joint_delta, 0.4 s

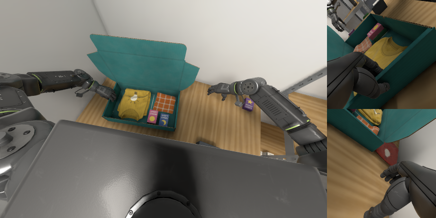R joints 33 55 -49 99 75 -54 -43, 493 -235 930, 11 -11 -99, 37 93 -6, 73, tips 13 -4 105, 18 82 106, 3 83 105, -10 83 102, -23 80 90. L joints 65 69 -110 71 -36 58 58, 388 408 865, 0 -4 -100, 4 100 -4, 5, tips 13 -31 104, 18 -49 105, 3 -49 104, -11 -48 102, -23 -47 91. Torso joints 844. Base. Camera 112 12 1491, 40 7 -91, 18 -98 0

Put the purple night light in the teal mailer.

R502504522380536537376499i500500500m500500500r500500500l499503498 L501502500502500499501495t500487495i500507498m500504498r500502499l501502499 B500500500
